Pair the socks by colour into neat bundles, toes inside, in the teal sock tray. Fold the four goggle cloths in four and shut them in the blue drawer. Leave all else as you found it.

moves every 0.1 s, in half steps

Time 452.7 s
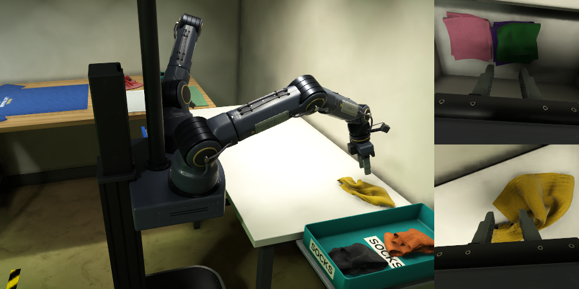C527 R640678552530596501505500400039e566591506 L454697662500600500528500404040e474566645

L499478486
hold
hold
L498498499
R499500497
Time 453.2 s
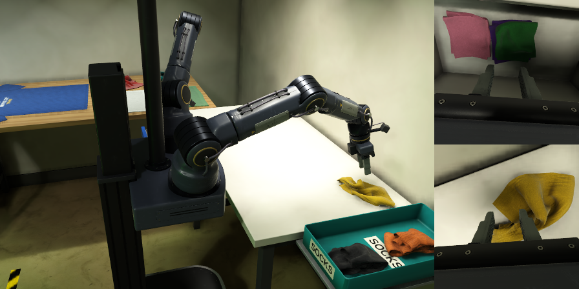C527 R640678552530596501505500400039e566591506 L454696661500600500528500404040e474564643

R503506495500502500500
R507516495
R513528493500502500500
R517536493
R514538496500502500500
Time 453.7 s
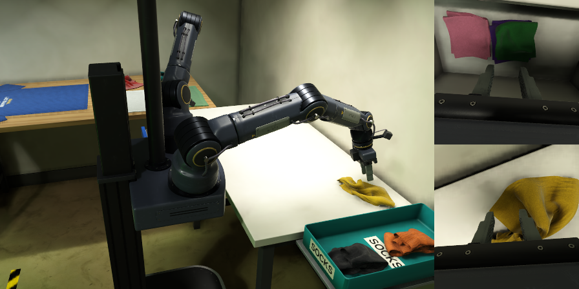C527 R644686551529596500503499400039e568597508 L454696661500600500528500404040e474564643

R510536499
R507528499
R504522497
R501516498
R501516498
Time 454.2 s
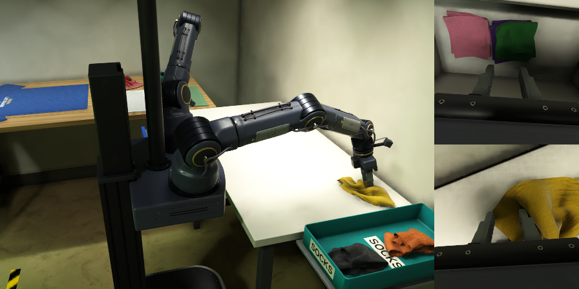C527 R645692551529596500502499400039e569605510 L454696661500600500528500404040e474564643

R501514498
R501510498
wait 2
R499504497500500500490
R499502497500500500490
R496502498500500500490
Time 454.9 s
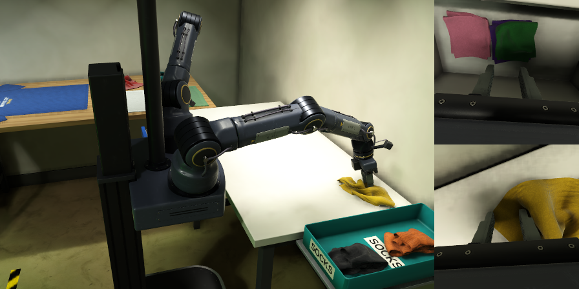C527 R646694551530596500502500400039e569608510 L454696661500600500528500404040e474564643

hold
hold
R497502496500500500496
hold
hold
hold
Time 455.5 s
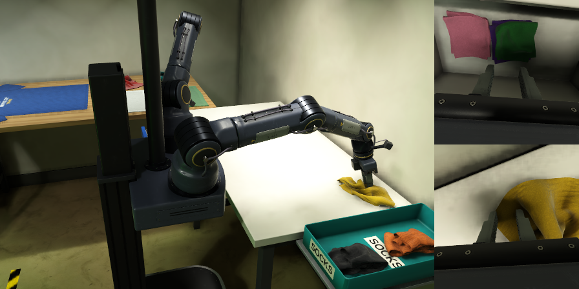C527 R646694551530595501502500400026e569607510 L454696661500600500528500404040e474564643

hold
R496502498500500500490
R496502498500500500490
R497502496500500500497
hold
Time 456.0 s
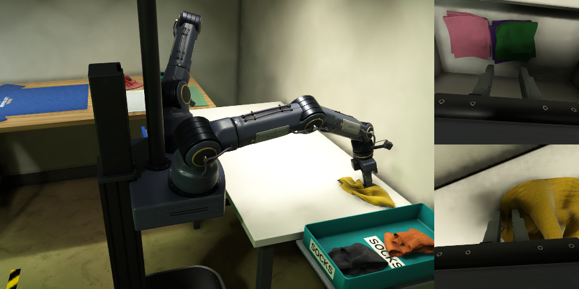C527 R646694551530595501502500400016e569607510 L454696661500600500528500404040e474564643

hold
hold
hold
hold
R496502498499500502493
R496502498499500502493
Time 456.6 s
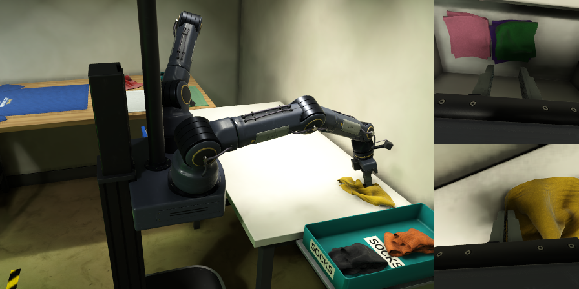C527 R646694551529596501502500400003e569607510 L454696661500600500528500404040e474564643

R496502498500500500495
hold
hold
hold
R496496498500498500500
R495488497
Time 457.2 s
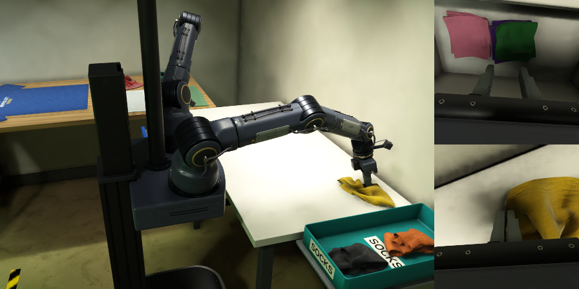C527 R646694551530596501503500400002e569607510 L454696661500600500528500404040e474564643

R494476499500496500500
R493468501500494500500
R490464501500494500500
R488460501500492500500
R480448503499486502500
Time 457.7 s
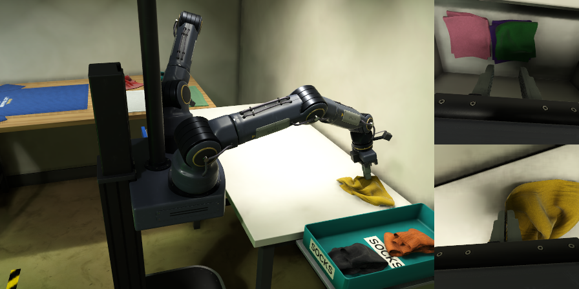C527 R643685552530595502509499400002e568599508 L454696661500600500528500404040e474564643

R473436508500480504500
R467430511500476504500
R462434511500472504500
R458434511497470505500
R458436511496470507500
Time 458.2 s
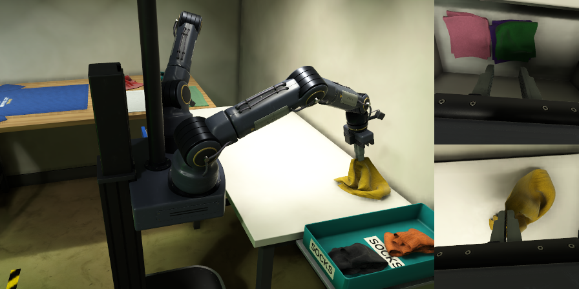C527 R634667556524597508534499406002e565583503 L454696661500600500528500404040e474564643

R457438513498470508500e491468479
R455438512499470506500
R455440512497470505500
R454438514496470507500
R455440512496470507500
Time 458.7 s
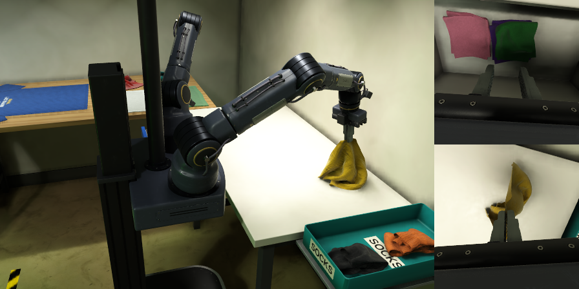C527 R622650560516598511559499420002e561573498 L454696661500600500528500404040e474564643

R457440513497470505500
R454440514495470504500
R453442515494470506500
R451442514494468506500
R451446514495468504500
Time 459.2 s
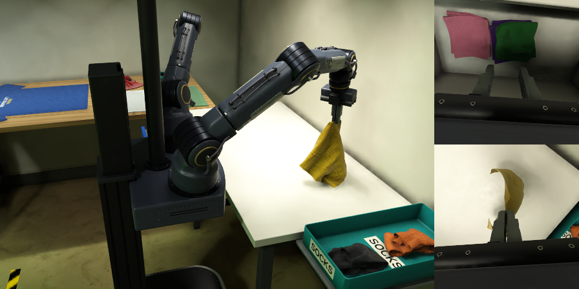C527 R609634564508599510580499441002e556566497 L454696661500600500528500404040e474564643

R451446514494470503500
R448448515494468503500
R449452514495468504500
R448456515496470503500
R448458515496470503500
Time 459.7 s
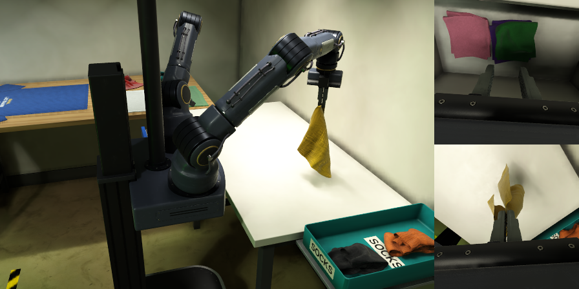C527 R595621569503600507594499467002e551561499 L454696661500600500528500404040e474564643

R447460514496468503500
R448462513495468502500
R447464514495470502500
R444466515496470500500e489492508
R445468513496468500500
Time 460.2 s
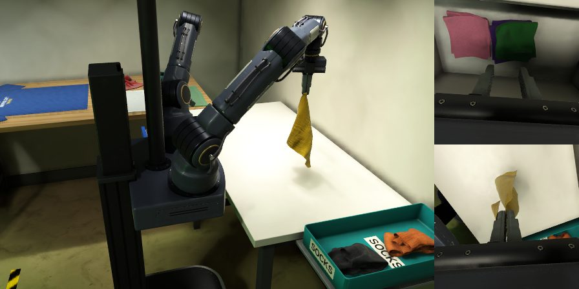C527 R581611574501600502600499497002e547557501 L454696661500600500528500404040e474564643

R445472513497468501500
R445474513497470501500
R453478511496476500500
R467484507498482499500
R483492502
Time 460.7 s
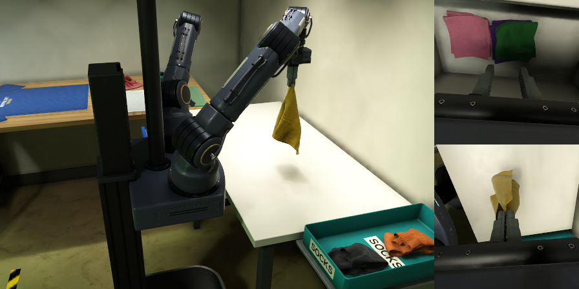C527 R569606577501600500598499519002e543554503 L454696661500600500528500404040e474564643

R495496497500498500500
R499498497
hold
hold
hold
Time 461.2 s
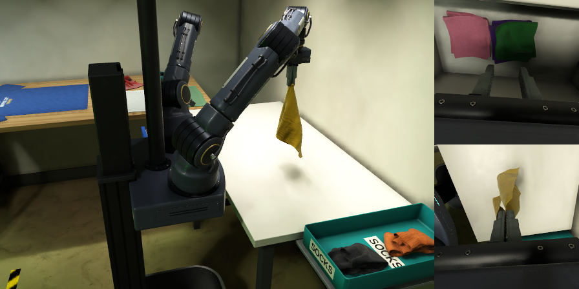C527 R569606577501600500598500520002e543554503 L454696661500600500528500404040e474564643

hold
hold
hold
hold
hold
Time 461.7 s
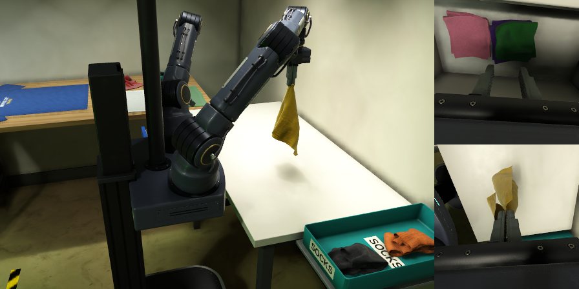C527 R569606577501600500598500520002e543554503 L454696661500600500528500404040e474564643

hold
hold
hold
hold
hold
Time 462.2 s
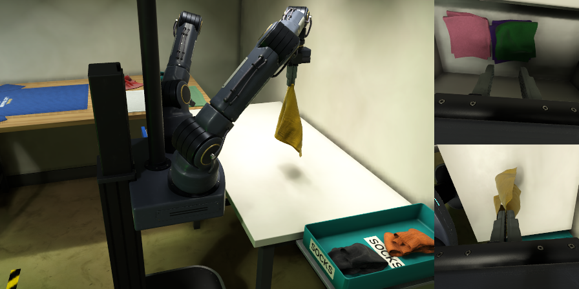C527 R569606577501600500598500520002e543554503 L454696661500600500528500404040e474564643

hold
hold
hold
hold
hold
